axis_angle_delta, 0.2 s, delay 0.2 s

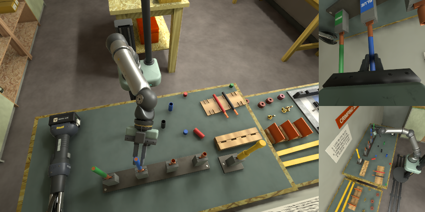R 802 -31 1324, 79 -30 -54, 36 93 -1, 15. Base. Camera 958 6 1938, -51 12 -85, 21 98 1

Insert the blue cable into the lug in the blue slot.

position: 0.0 0.0 -0.2; gripper: 3.3
base: 0.0 0.0 0.0
